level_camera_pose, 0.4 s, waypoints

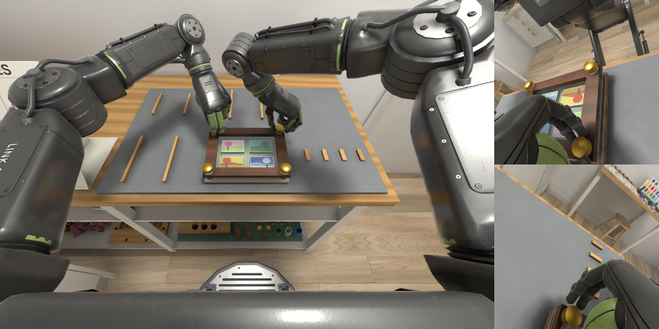R 97 378 409, 1 100 0, 99 -1 -12, 24, tips 15 26 125, 24 64 125, 6 65 125, -10 43 56, -22 41 51. L -99 378 410, 0 100 0, -52 0 85, 23, tips 14 -30 124, 25 -68 125, 6 -67 126, -10 -43 56, -22 -42 51. Base. Head 0 54. Camera 450, 0 81 59, 100 0 0
R524594352501600500599499488024t500500500i500500500m500500500r500500500l500500500 L475594352500600500448500585023t500500500i500500500m500500500r500500500l500500500 B500500500 E500500

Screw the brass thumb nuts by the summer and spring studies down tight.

R524595352501600500580500560028t501498499i500503500m500502499 L475595352499600499404500527028t500503500i500499500m500499500 E501500
